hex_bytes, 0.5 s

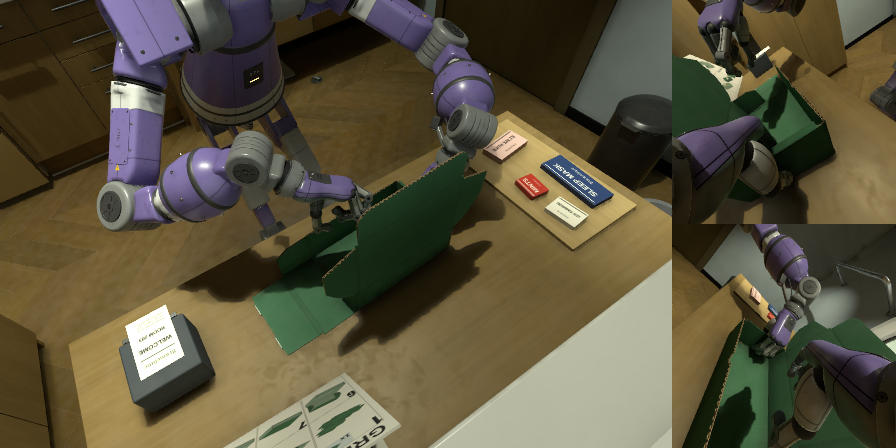R -33 596 448, 24 93 -28, 96 -18 23, 33, tips 15 13 109, 15 80 110, 7 43 74, -10 40 66. L 124 695 536, 4 100 3, 79 -5 61, 3, tips 14 -38 122, 17 -56 123, 5 -58 123, -13 -58 121. Base. Camera 722, -7 79 60, 100 9 0

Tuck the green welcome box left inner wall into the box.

AC29967D67E88C0C4AA77800800800800800800800800800800800800800800800800800800FFF7F88148177FA8087FD800800800800800800800800800
